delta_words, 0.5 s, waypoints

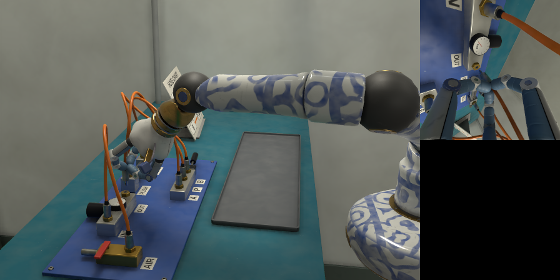R -177 392 922, -59 73 34, -64 -68 35, 2, tips 0 -7 130, 10 4 133, -10 4 133. Base. Camera 497, 0 34 94, 100 0 0

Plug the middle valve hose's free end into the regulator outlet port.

R left 2 down 11 away 3 tipaway 1 close 2t500502500i492497495m508497494 B500500500
